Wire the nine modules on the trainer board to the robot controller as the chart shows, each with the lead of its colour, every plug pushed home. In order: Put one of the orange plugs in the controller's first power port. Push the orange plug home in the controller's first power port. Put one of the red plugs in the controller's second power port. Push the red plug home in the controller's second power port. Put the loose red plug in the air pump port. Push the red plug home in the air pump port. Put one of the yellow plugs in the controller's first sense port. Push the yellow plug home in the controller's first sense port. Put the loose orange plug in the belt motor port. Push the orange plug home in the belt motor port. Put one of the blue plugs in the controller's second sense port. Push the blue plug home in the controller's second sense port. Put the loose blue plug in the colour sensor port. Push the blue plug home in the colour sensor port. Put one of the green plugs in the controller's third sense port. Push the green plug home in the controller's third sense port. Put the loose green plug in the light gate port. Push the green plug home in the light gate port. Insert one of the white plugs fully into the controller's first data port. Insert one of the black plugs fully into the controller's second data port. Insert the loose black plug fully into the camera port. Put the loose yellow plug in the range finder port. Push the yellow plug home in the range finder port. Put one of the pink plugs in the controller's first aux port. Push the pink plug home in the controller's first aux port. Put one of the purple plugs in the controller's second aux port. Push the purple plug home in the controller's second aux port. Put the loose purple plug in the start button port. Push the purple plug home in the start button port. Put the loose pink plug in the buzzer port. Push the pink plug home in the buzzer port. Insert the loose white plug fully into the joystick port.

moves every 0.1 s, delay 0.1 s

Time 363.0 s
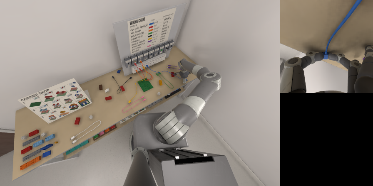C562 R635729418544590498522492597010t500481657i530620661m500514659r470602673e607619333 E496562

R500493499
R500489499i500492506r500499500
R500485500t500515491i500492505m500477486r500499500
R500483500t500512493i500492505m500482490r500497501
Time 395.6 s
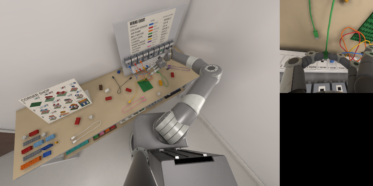C562 R544706444467590528424493435009t500481658i530622660m500514660r470623658e602609338 E496562

R485517519500506500500
R489515516
R492512513
R495509509
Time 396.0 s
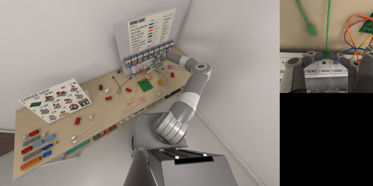C562 R538713452469590530420492441009t500481658i530622659m500514660r470624658e593613345 E496562

R498506506
R499503503
hold
hold
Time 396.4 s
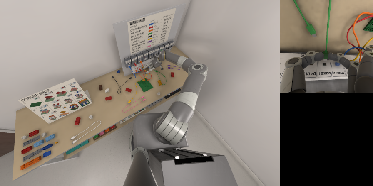C562 R536715454469590530420492441009t500481658i530622659m500514660r470625657e590616347 E496562

hold
hold
hold
hold
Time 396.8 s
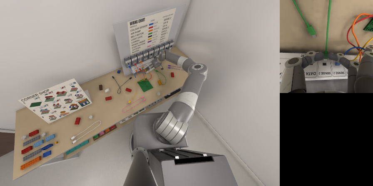C562 R536715454469590530420492441009t500481658i530622659m500514660r470625657e590616347 E496562

hold
R498498504502501496500
R496495506503501494500
R495493507
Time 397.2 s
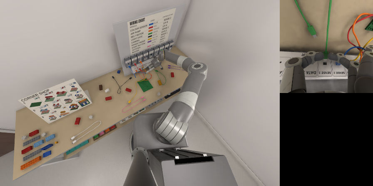C562 R536714455472591532419496441009t500481658i530622659m500514660r470625657e589615348 E496562

R497495507
R498498505
R498499503
hold
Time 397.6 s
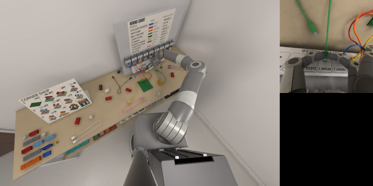C562 R535712458473591533419498441009t500481658i530622659m500514660r470625657e586613349 E496562

R500500501
hold
hold
hold
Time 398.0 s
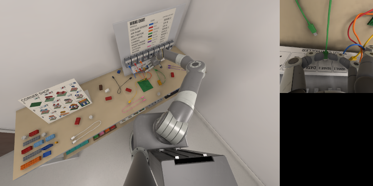C562 R534712458474591533419498441009t500481658i530622659m500514660r470625657e586613350 E496562

hold
hold
hold
hold
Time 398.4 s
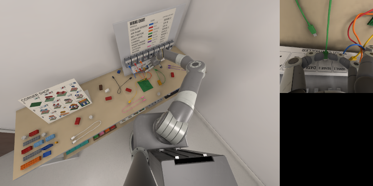C562 R534712458474591533419498441009t500481658i530622659m500514660r470625657e586613350 E496562

hold
hold
hold
hold
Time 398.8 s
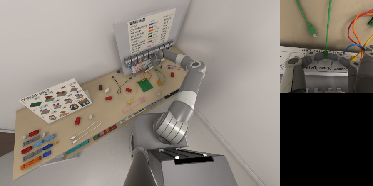C562 R534712458474591533419498441009t500481658i530622659m500514660r470625657e586613350 E496562

hold
hold
hold
hold
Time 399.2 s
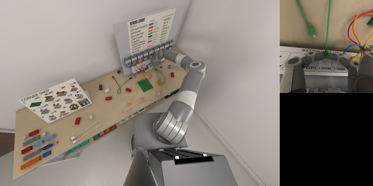C562 R534712458474591533419498441009t500481658i530622659m500514660r470625657e586613350 E496562

hold
R500501500499500498500
R500501500497500497500
R499500500496500496500
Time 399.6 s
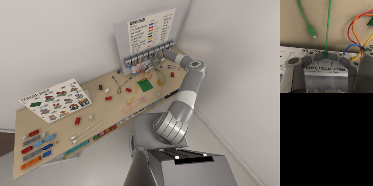C562 R535712458475592531419498441009t500481658i530622659m500514660r470625657e585613350 E496562

R499500501496500497500
R500500501498501498500
R499500501
hold
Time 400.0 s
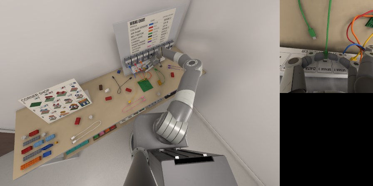C562 R534712458477594527419498441009t500481658i530622659m500514660r470625657e582612352 E496562

hold
hold
hold
hold
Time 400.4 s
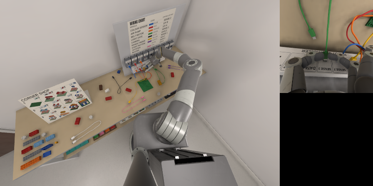C562 R534712458478594527419498441009t500481658i530622659m500514660r470625657e581612352 E496562

hold
R500501501499500500500
R500501502498500501500
R499501503
hold
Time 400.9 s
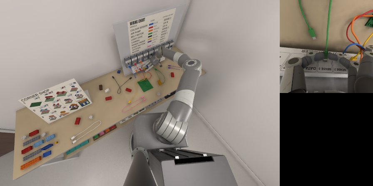C562 R534712458476594526420496441009t500481658i530622659m500514660r470625657e581613353 E496562

R497501502
hold
R497500502
R497500503
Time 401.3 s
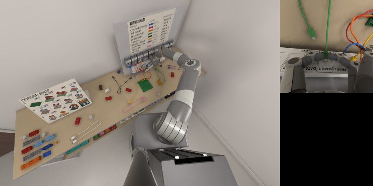C562 R534712459476594526420496441009t500481658i530622659m500514660r470625657e580613353 E496562

R497501504501501498500e496503503
R496501504502501497500
R496501504502500497500
R496501504
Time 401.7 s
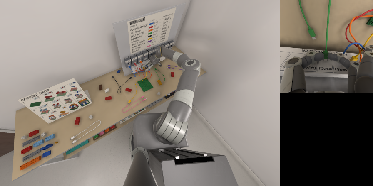C562 R534711459478594527419498441009t500481658i530622659m500514660r470626656e580613353 E496562

R497502504498501502500
R497502504496501506500
R497501504499500503500
R496500504502500498500
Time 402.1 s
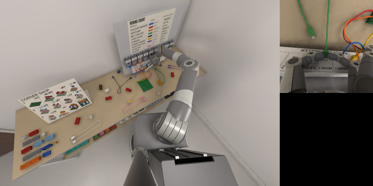C562 R533712460475594524419493441009t500481658i530622659m500514660r470625656e578615354 E496562

hold
hold
R497501502500501499500
hold
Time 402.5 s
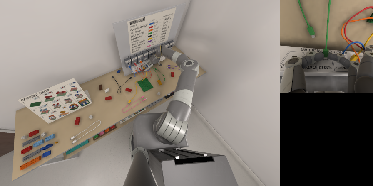C562 R533711461476594525420495440009t500481658i530622659m500514660r470625656e578615354 E496562

hold
R499501500
R500501498
R503500494
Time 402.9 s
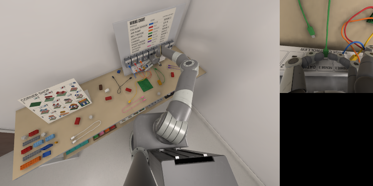C562 R533711460476594525420495440009t500481658i530622659m500514660r470625656e578615354 E496562

R506498489
R510493483
R513488479501501500500
R515480479502502502500
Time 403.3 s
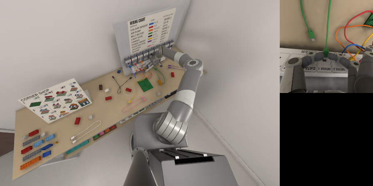C562 R535710455477594526419496441009t500481658i530622659m500514660r470624657e584611351 E496562

R514472480503503504500e532479475
R514463482504505505500e532477472
R514459484505506505500e529476471
R517463486505509505500
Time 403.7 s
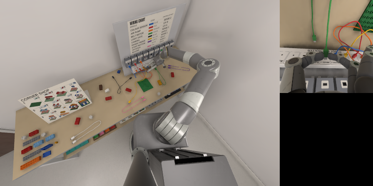C562 R542699447474591532416495446009t500481658i530622659m500514660r470624657e597601340 E496562

R523471488504513504500
R533482490502518502500
R540490492501523501500
R544497492500526501500e504477484
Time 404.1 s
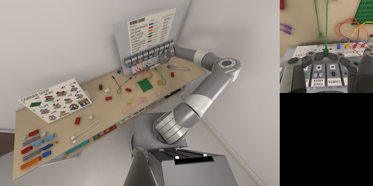C562 R552686442477587543407494463009t500481658i530622659m500514660r470624657e606589328 E496562

R547501492500528500500e500480489
R549503493499529499500
R549503493499529500500
R549502493499529500500e495487497
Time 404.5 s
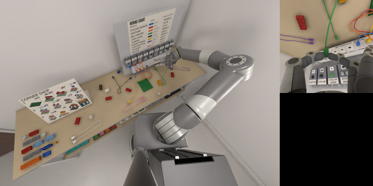C562 R573686439496587548400493505009t500481658i530622659m500514660r470624657e606579323 E496562

R549502492499529499500e496492500
R548503493499529499500
R547505494499529500500
R545509495499529500500
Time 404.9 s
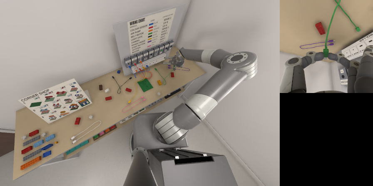C562 R596687435517588544412493547009t500481658i530622659m500514660r470624657e604576322 E496562

R541514496499528499500e496512512
R537521497499526499500e497519515
R534527498499525500500
R532530499500525500500
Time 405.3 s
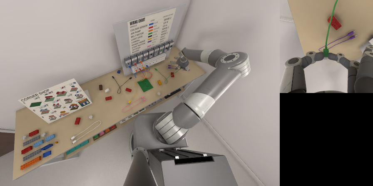C562 R615693433533589532440494580009t500481658i530622659m500514660r470624657e603580327 E496562

R530532500500525500500
R529533500499523500500
R526533499499521501500
R520533499500516500500e495537513
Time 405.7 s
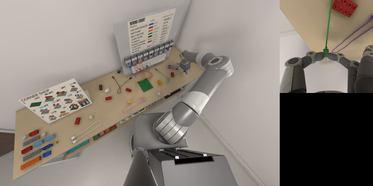C562 R629707432542589517474494596009t500481658i530622659m500514660r470624657e600594336 E496562

R513533500500511500500
R506531500500506500500
R502526500
R500520499
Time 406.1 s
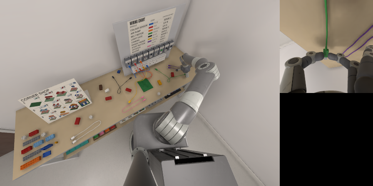C562 R636721432543590508493494600009t500481658i530622659m500514660r470624657e597609341 E496562

R499514500
R500508501
R500505500
hold
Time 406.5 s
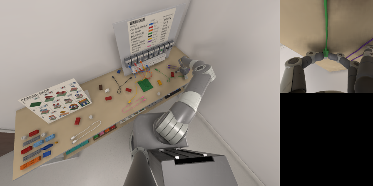C562 R637727432544589509492494600009t500481658i530622659m500514660r470624657e596613343 E496562

hold
hold
Rt500506497m500490495
Rt500502499i500502499m500496498r500501499
Rt500499500i500501500m500501500r500501500
